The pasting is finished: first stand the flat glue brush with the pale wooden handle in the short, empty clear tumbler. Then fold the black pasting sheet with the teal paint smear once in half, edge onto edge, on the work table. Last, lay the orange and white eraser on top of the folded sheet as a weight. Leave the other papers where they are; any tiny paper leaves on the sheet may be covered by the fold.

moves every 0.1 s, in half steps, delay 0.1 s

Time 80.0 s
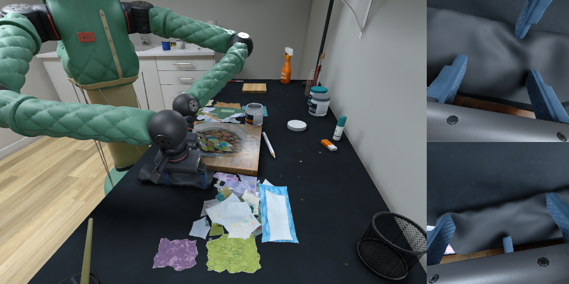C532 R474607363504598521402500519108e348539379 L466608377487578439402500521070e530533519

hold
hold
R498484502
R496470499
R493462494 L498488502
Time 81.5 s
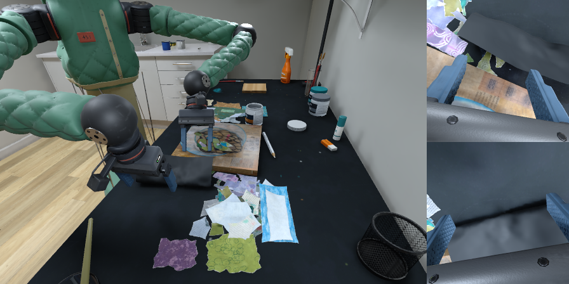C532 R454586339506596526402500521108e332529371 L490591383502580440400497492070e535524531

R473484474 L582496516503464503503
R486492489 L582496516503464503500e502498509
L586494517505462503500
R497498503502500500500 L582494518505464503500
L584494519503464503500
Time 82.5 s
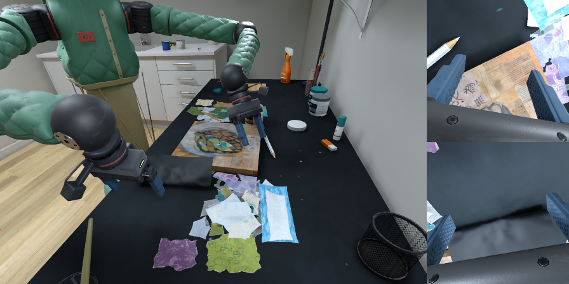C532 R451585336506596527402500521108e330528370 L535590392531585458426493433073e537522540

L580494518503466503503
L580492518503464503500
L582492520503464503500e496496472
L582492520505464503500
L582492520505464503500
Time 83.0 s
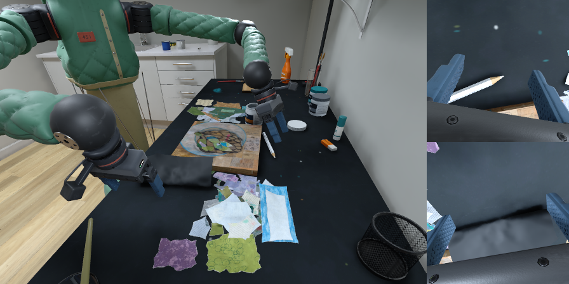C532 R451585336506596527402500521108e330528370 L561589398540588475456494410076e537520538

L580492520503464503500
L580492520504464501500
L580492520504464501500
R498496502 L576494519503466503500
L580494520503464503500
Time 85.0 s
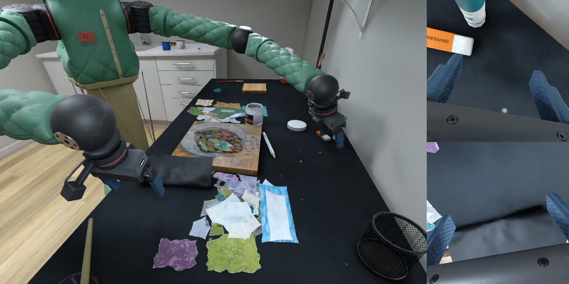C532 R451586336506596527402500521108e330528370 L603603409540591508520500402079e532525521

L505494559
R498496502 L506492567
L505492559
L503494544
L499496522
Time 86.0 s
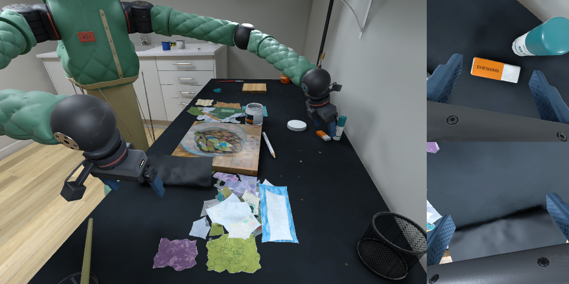C532 R451585336506596527402500521108e330528370 L605602425540591508520500402079e536524537

R498496502 L498494502
L498492502
hold
hold
hold
L496508499500498500500
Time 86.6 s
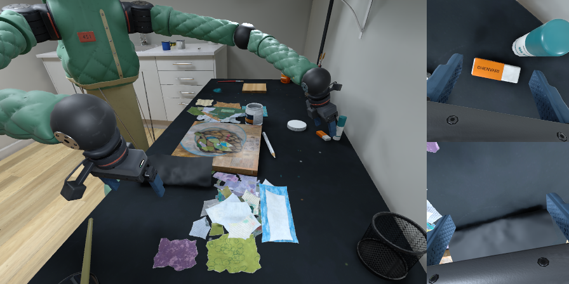C532 R451585336506596527402500521108e330528370 L605602425540591508519500402079e536524537

L496520499500496500500
R498498502 L496524499
L498520502
L498510502
hold
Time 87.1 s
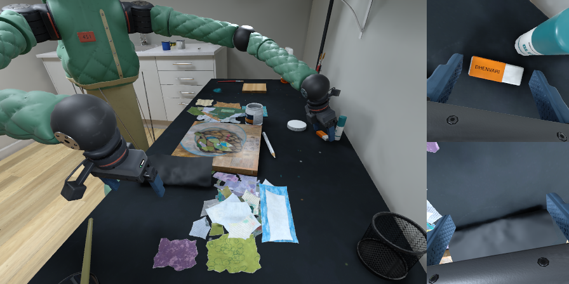C532 R451585336506596527402500521108e330528370 L605608425540591509521500402079e536527535

hold
L498494502500500500460
L498494502500500500460
L498494502500500500460
L498496502500500500460
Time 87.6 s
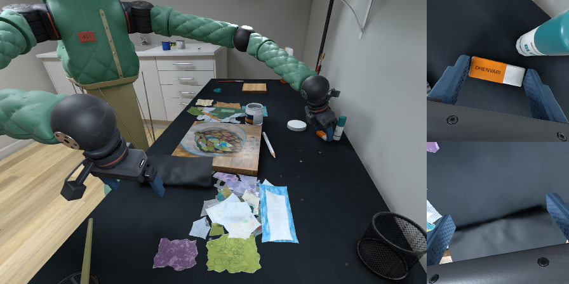C532 R451585336506596527402500521108e330528370 L605608425539591509521500402061e536526535

L498496502500500500490
L498496502500500500490
L498496502500500500490
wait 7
L496498501
hold
hold
L498498500
L498494500
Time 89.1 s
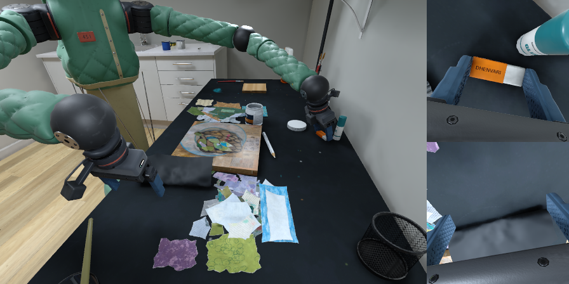C532 R451585336506596527402500521108e330528370 L605608425540591509521500402061e536527535

L492478500
L482456498
L463434490500506500500
L445424482500514500500
L424440473500524500500
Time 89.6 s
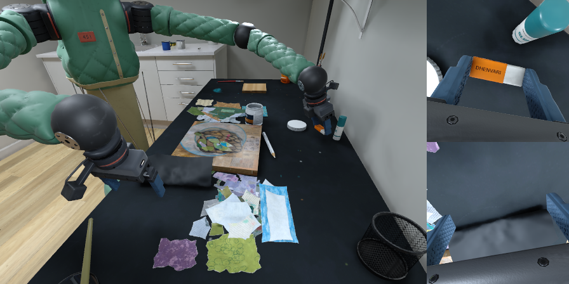C532 R451585336506596527402500521108e330528370 L596594422540591506514500401061e537522539

L409464466500532500500
L404482460500536500500
L406488461500538500500
L406490461500538500500
L404488462500538500500
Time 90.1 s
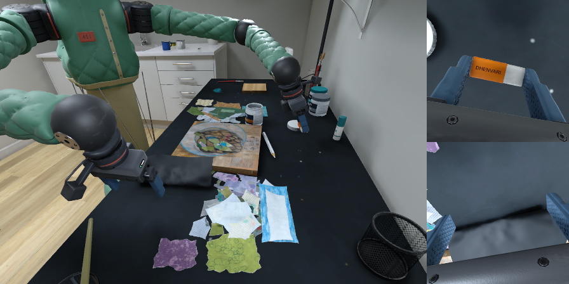C532 R451585336506596527402500521108e330528370 L573591412540591493482500402061e538520542

R496496501 L404488462500536500500
L404490462500536502500
L404490460500538502500
L406488461500538500500
L402488462500538500500
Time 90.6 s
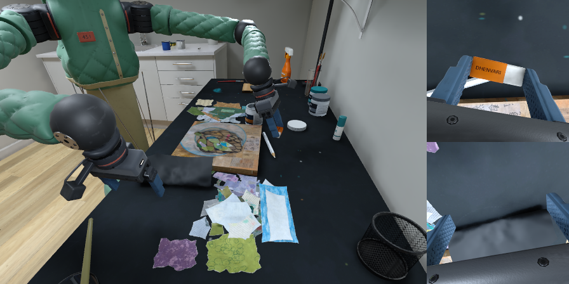C532 R451585336506596527402500521108e330528370 L544588400534591478446500416061e537520539

L403488464500536500500
L406488463500536500500
L400488462500538500500e490502455
L401490464500538500500
L403490464500538502500
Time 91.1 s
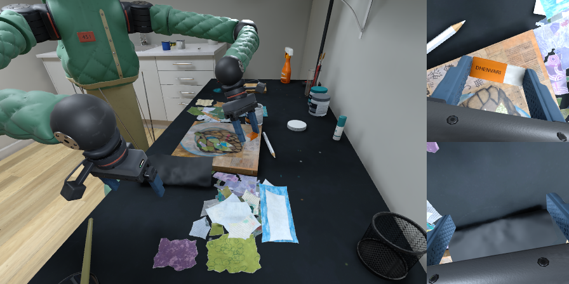C532 R451585336506596527402500521108e330528370 L518586390525591467419500441061e536520531

L401490464500538502500
L403488464500536500500
L400488463500538500500
L401490464500538500500
L401488464500538500500
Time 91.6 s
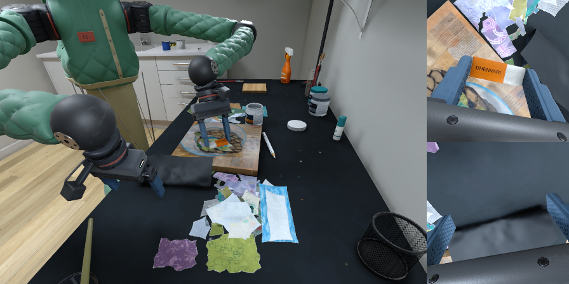C532 R451585336506596527402500521108e330528370 L494585380513591461405500470061e532521519

L403488464500536500500
L400488463500538500500
L403492466500536500500
L420510474500522500500
L438532482500510502500
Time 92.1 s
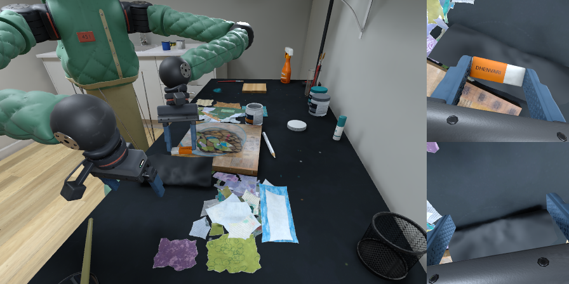C532 R451585336506596527402500521108e330528370 L469584371500592460400501500061e527522506

L464550496
L492556510498500500500
L502554519
L505550524
L502540517
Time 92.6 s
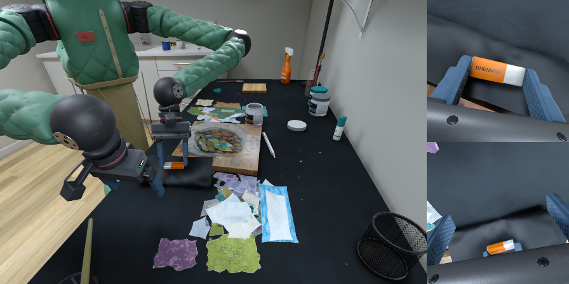C532 R451585336506596527402500521108e330528370 L465600374499591459400500502061e525530506

L499534512
L499530506
L499526504
hold
L500500502
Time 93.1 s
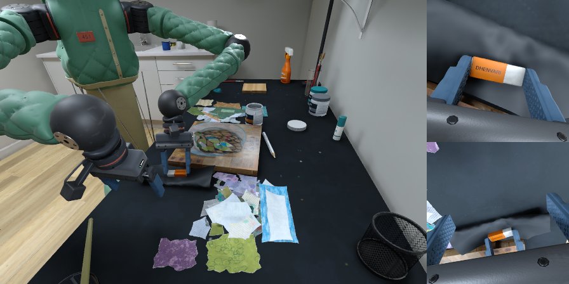C532 R451585336506596527402500521108e330528370 L465607375499591459400500502061e525533507

hold
hold
hold
hold
hold
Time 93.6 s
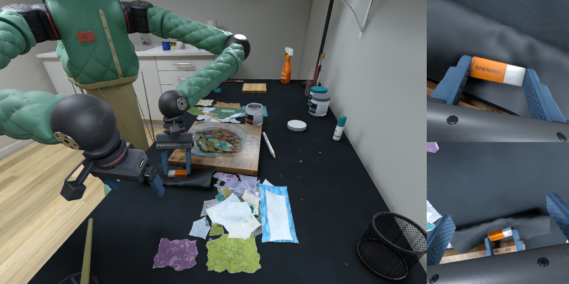C532 R451585336506596527402500521108e330528370 L466607375499591459400500502061e525533507

hold
hold
hold
hold
hold
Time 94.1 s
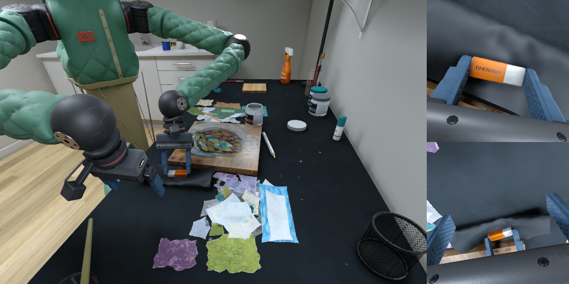C532 R451585336506596527402500521108e330528370 L466607375499591459400500502061e525533507

hold
hold
hold
hold
hold
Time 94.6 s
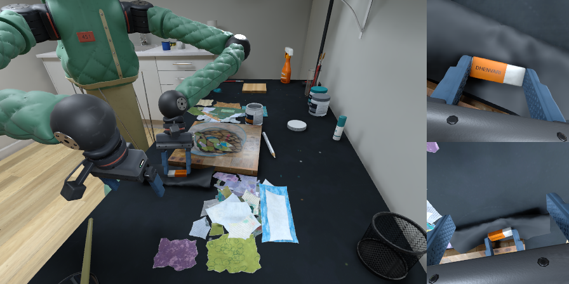C532 R451585336506596527402500521108e330528370 L466607375499591459400500502061e525533507

hold
hold
hold
hold
hold
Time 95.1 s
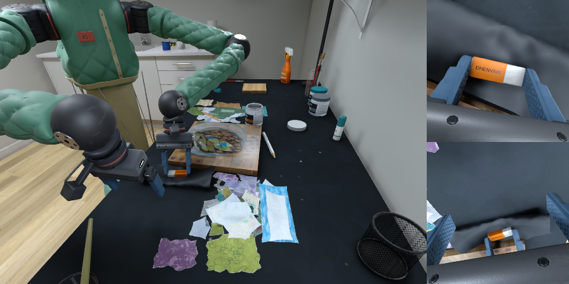C532 R451585336506596527402500521108e330528370 L466607375499591459400500502061e525533507

hold
hold
hold
hold
hold
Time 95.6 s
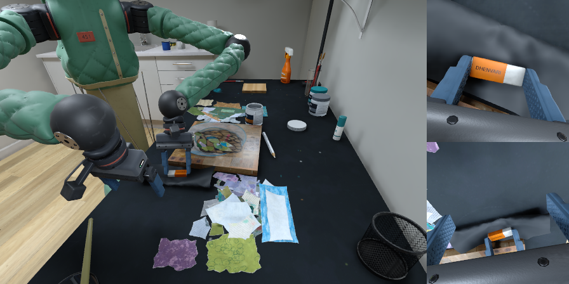C532 R451585336506596527402500521108e330528370 L466607375499591459400500502061e525533507

hold
hold
hold
hold
hold
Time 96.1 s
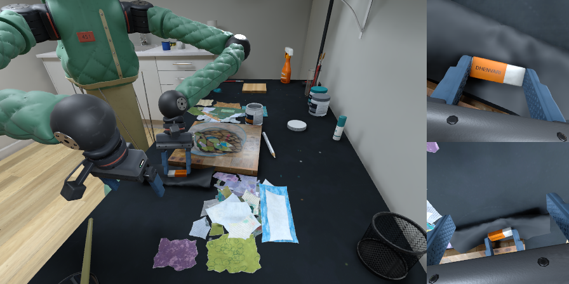C532 R451585336506596527402500521108e330528370 L466607375499591459400500502061e525533507

hold
hold
hold
hold
hold
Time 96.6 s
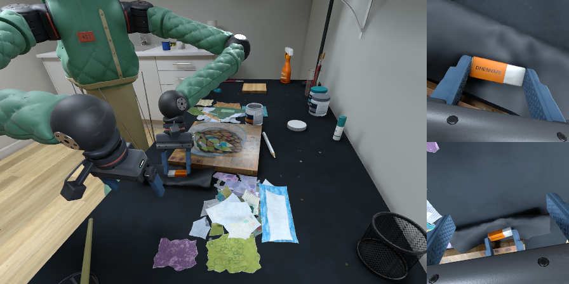C532 R451585336506596527402500521108e330528370 L466607375499591459400500502061e525533507

hold
hold
hold
hold
hold
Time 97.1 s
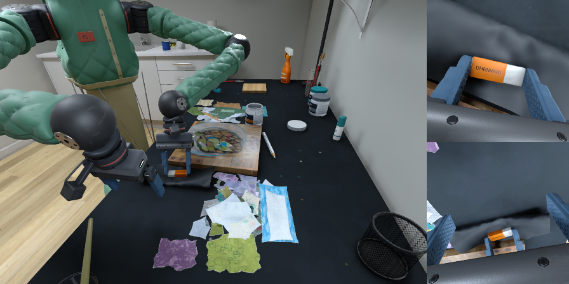C532 R451585336506596527402500521108e330528370 L466607375499591459400500502061e525533507

hold
hold
hold
hold
hold
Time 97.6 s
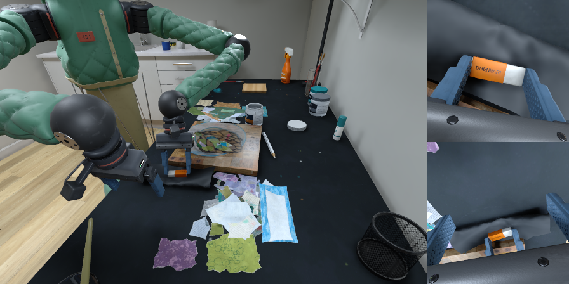C532 R451585336506596527402500521108e330528370 L466607375499591459400500502061e525533507

hold
hold
hold
hold
hold
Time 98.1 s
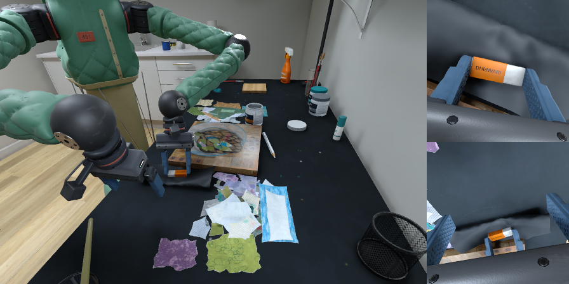C532 R451585336506596527402500521108e330528370 L466607375499591459400500502061e525533507

hold
hold
hold
hold
hold
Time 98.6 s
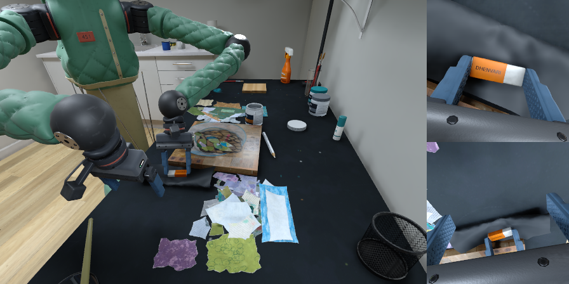C532 R451585336506596527402500521108e330528370 L466607375499591459400500502061e525533507

hold
hold
hold
hold
hold
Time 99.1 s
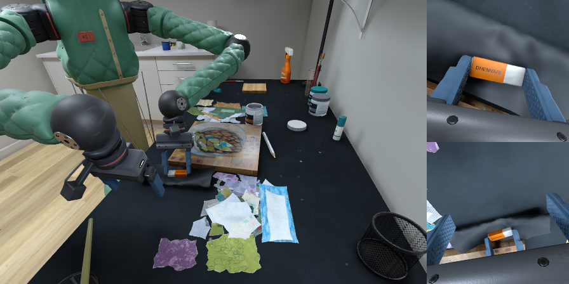C532 R451585336506596527402500521108e330528370 L466607375499591459400500502061e525533507

hold
hold
hold
hold
hold
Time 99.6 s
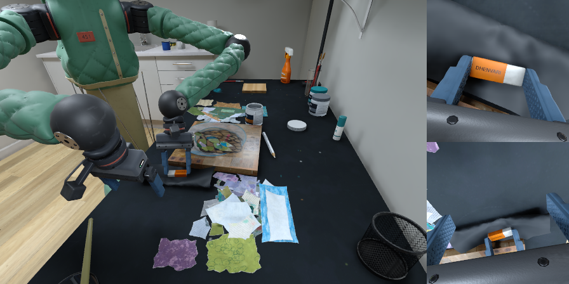C532 R451585336506596527402500521108e330528370 L466607375499591459400500502061e525533507

hold
hold
hold
hold
hold
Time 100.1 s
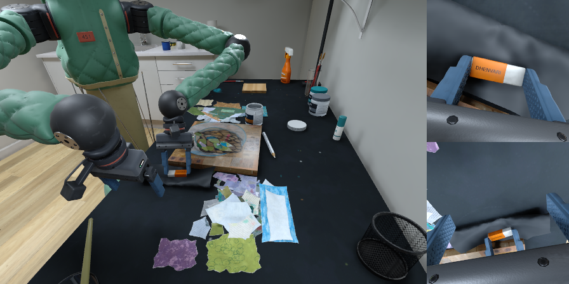C532 R451585336506596527402500521108e330528370 L466607375499591459400500502061e525533507

hold
hold
hold
hold
hold
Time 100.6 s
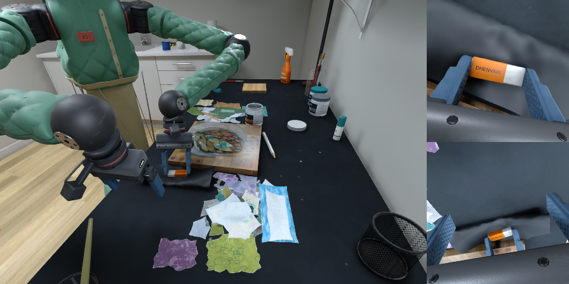C532 R451585336506596527402500521108e330528370 L466607375499591459400500502061e525533507

hold
hold
L498498502500500500518
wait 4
L498496502500500500497
L498496502500500500490
L498496500500500500490
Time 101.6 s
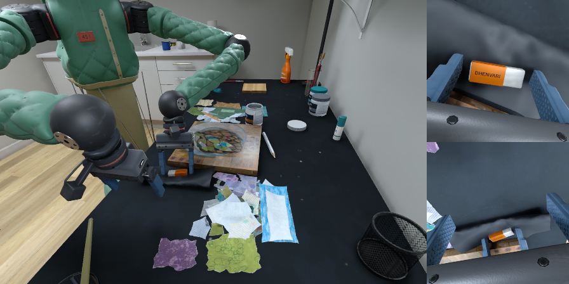C532 R451585336506596527402500521108e330528370 L466607375499591459400500502079e525533507

L498496500500500498503
hold
L498498502500500500500
hold
hold
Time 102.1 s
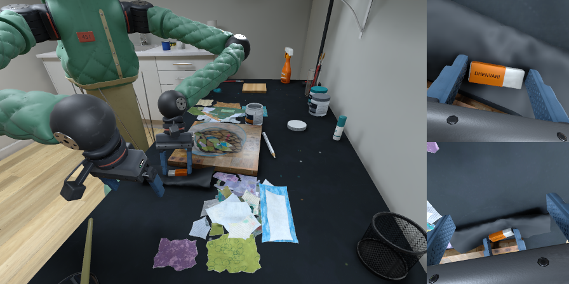C532 R451585336506596527402500521108e330528370 L466607375499591459400500502069e524533507

hold
hold
hold
L498496502
L497484503
L499470506
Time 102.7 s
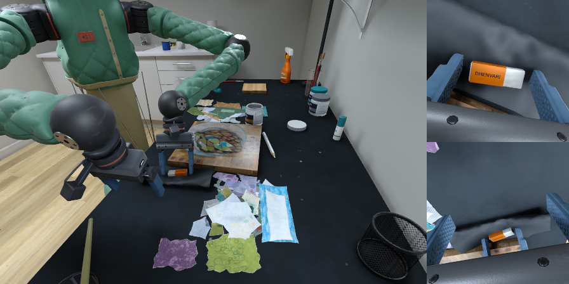C532 R451585336506596527402500521108e330528370 L466606375499591459400500502078e525533507

L498460508
L499456512
L497446522
L497432530e514466511
L499424534e515464516
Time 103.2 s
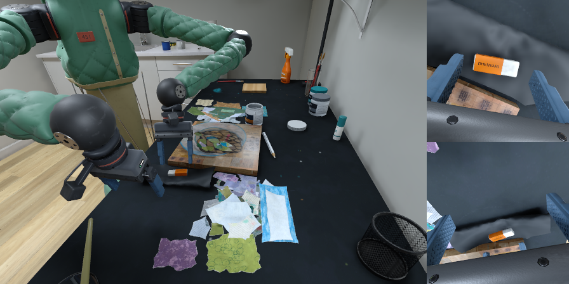C532 R451585336506596527402500521108e330528370 L466593380499591459400500501078e528526511

L500428535
L498442528
L498458520
L495478511
hold
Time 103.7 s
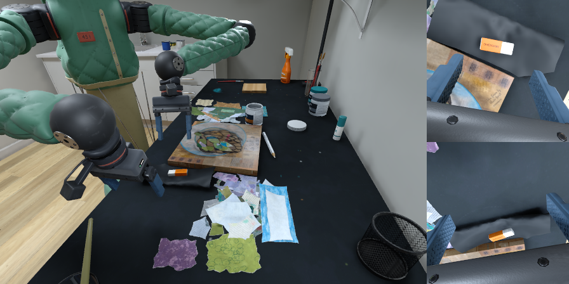C532 R451585336506596527402500521108e330528370 L466580386499591459400500502078e531519516

L498496500
hold
L498496502
hold
hold
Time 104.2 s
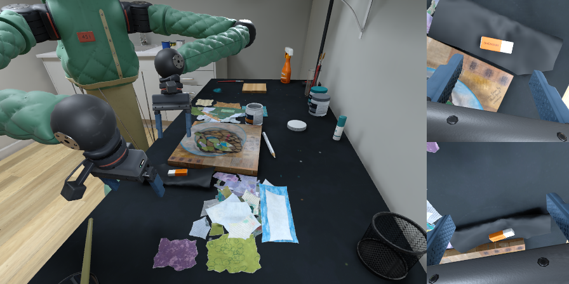C532 R451585336506596527402500521108e330528370 L466579386499591459400500502078e532519516

hold
hold
hold
hold
hold
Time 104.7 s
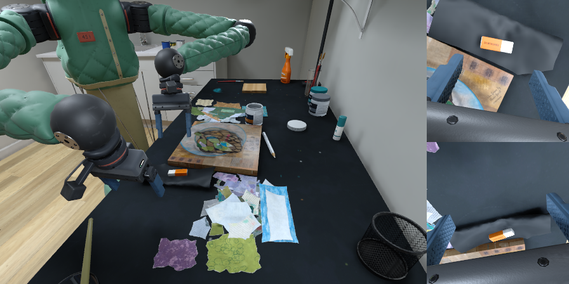C532 R451585336506596527402500521108e330528370 L466580386499591459400500502078e532519516

done
